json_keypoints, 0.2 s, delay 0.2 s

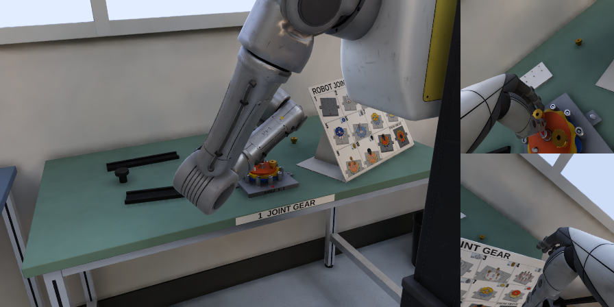R 559 -360 353, 0 0 -100, 100 0 0, 104, tips 9 -10 133, 25 112 135, 7 113 135, -11 113 131. L 529 115 72, 2 0 -100, -100 -1 -2, 15, tips 16 -36 134, 26 -66 135, 7 -68 135, -11 -47 61. Base. Camera -458 552 514, 88 -30 -37, -35 -94 -5
{"right": {"points": [559.0, -359.8, 473.5, 497.0, -359.6, 353.5, 620.7, -359.6, 353.4], "thumb": [8.8, -10.0, 133.1], "index": [24.9, 112.3, 134.9], "middle": [6.5, 112.7, 135.3], "ring": [-11.4, 113.1, 131.3]}, "left": {"points": [526.5, 115.5, 191.9, 512.0, 114.9, 71.6, 546.9, 115.1, 72.4], "thumb": [16.2, -36.0, 133.8], "index": [25.8, -66.1, 134.7], "middle": [6.7, -68.0, 134.8], "ring": [-11.0, -46.6, 60.6]}, "base": [0.0, 0.0, 0.000]}

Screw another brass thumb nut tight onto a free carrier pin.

{"right": {"points": [559.3, -358.8, 473.6, 497.3, -358.8, 353.7, 621.0, -358.8, 353.5], "thumb": [8.8, -9.9, 133.1], "index": [24.9, 112.2, 134.9], "ring": [-11.4, 113.1, 131.4]}, "left": {"points": [529.3, 121.0, 189.8, 523.5, 125.7, 69.6, 535.8, 109.9, 70.0], "thumb": [14.2, -55.8, 126.9], "index": [23.9, -57.1, 131.8], "middle": [6.6, -57.7, 130.7]}}
